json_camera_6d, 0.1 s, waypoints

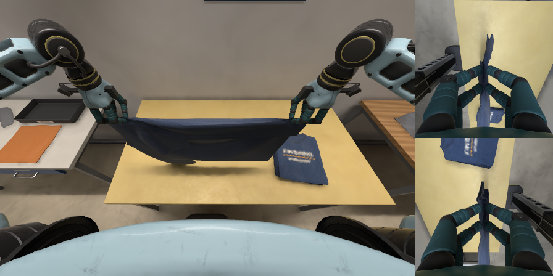R 301 -64 455, 0 53 85, 0 85 -53, 2, tips 18 -10 129, 19 9 129, -19 8 129, -19 -10 129. L -291 -64 455, 0 54 84, 0 -84 54, 2, tips 18 10 129, 19 -8 128, -19 -8 129, -19 8 129. Base. Head 0 57. Camera 831, 0 -54 -84
{"right": {"position": [0.301, -0.064, 0.455], "rotation": [1.000, -0.004, 0.000, 0.003, 0.846, -0.533], "gripper": 0.002, "thumb": [0.018, -0.010, 0.129], "index": [0.019, 0.009, 0.129], "middle": [-0.019, 0.008, 0.129], "ring": [-0.019, -0.010, 0.129]}, "left": {"position": [-0.291, -0.064, 0.455], "rotation": [-1.000, 0.000, 0.003, 0.001, -0.843, 0.537], "gripper": 0.002, "thumb": [0.018, 0.010, 0.129], "index": [0.019, -0.008, 0.128], "middle": [-0.019, -0.008, 0.129], "ring": [-0.019, 0.008, 0.129]}, "base": [0.000, 0.000, 0.000], "head": [-0.001, 1.000]}

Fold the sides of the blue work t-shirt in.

{"right": {"position": [0.301, -0.048, 0.419], "rotation": [1.000, -0.004, 0.000, 0.004, 0.841, -0.540], "gripper": 0.000, "thumb": [0.018, 0.016, 0.113], "index": [0.019, -0.026, 0.102], "middle": [-0.019, -0.028, 0.101], "ring": [-0.019, 0.027, 0.101]}, "left": {"position": [-0.291, -0.049, 0.419], "rotation": [-1.000, 0.000, 0.001, 0.001, -0.844, 0.537], "gripper": 0.000, "thumb": [0.019, -0.015, 0.113], "index": [0.019, 0.027, 0.102], "middle": [-0.019, 0.027, 0.103], "ring": [-0.019, -0.027, 0.102]}, "base": [0.000, 0.001, 0.000], "head": [-0.003, 1.000]}
